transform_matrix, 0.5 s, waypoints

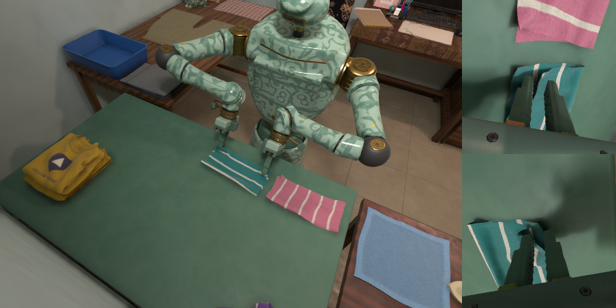R 462 -126 786, 38 0 -92, -92 5 -38, 14. L 494 84 788, 58 0 -82, 82 -5 58, 15. Base. Camera 1053 218 1541, -57 -29 -77, -49 87 3
right matrix: -0.042 -0.923 0.382 0.462 -0.999 0.047 0.003 -0.126 -0.021 -0.381 -0.924 0.786; gripper: 0.014
left matrix: 0.038 0.817 0.576 0.494 0.999 -0.048 0.003 0.084 0.030 0.575 -0.817 0.788; gripper: 0.015
base: 0.000 0.000 0.000

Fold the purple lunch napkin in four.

right matrix: -0.042 -0.926 0.374 0.453 -0.999 0.047 0.005 -0.135 -0.022 -0.373 -0.927 0.815; gripper: 0.018
left matrix: 0.039 0.821 0.569 0.468 0.999 -0.050 0.003 0.089 0.031 0.569 -0.822 0.814; gripper: 0.018
